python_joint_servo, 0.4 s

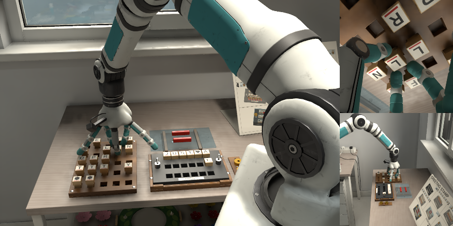R joints 32 57 81 0 42 29, 583 -329 779, 0 0 -100, 49 -87 0, 31, tips 0 -24 147, 108 -35 133, 14 19 147, -14 19 147, -113 -37 129. Torso joints 682. Base. Camera 100 367 1350, 35 -80 -48, -92 -40 -1
arm.servo_j([0.562, 1.003, 1.406, 0.000, 0.735, 0.502])
arm.gripper.move(0.031)
arm.move_thumb(0.000, -0.024, 0.147)
arm.move_index(0.108, -0.035, 0.133)
arm.move_middle(0.014, 0.019, 0.147)
arm.move_ring(-0.014, 0.019, 0.147)
arm.move_little(-0.113, -0.037, 0.129)
torso.move(0.682)
base.move(0.000, 0.000, 0.000)

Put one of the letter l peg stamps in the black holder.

arm.servo_j([0.561, 1.004, 1.408, 0.000, 0.731, 0.503])
arm.gripper.move(0.008)
arm.move_thumb(0.000, -0.017, 0.146)
arm.move_index(0.112, -0.036, 0.130)
arm.move_middle(0.010, 0.014, 0.146)
arm.move_ring(-0.010, 0.014, 0.146)
arm.move_little(-0.113, -0.036, 0.129)
